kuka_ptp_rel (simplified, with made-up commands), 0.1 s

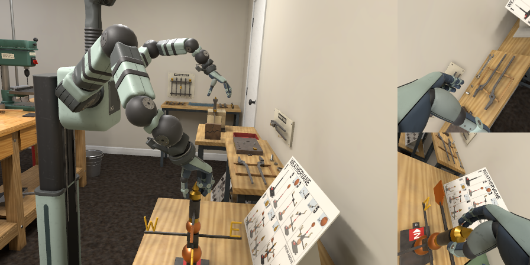R joints 135 32 -41 87 -53 -25 -54, 474 -447 243, -1 0 -100, 81 59 -1, 38, tips 12 14 104, 20 65 105, 5 65 105, -9 33 55. L joints 150 52 42 94 56 -17 -58, 542 332 414, -1 0 -100, -98 17 1, 81, tips 13 10 103, 18 -89 104, 3 -89 105, -11 -90 102. Torso joints 823. Base. Camera 496 -1206 582, -3 97 -23, 100 4 5

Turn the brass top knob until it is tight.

R: PTP_REL {A1 -4.23, A2 3.65, A3 5.29, A4 -9.31, A5 -4.86, A6 -9.67, A7 -2.10}
R: GRIP(37.9)
R: SET_thumb({thumb_x -0.1, thumb_y 1.1, thumb_z 0.1})
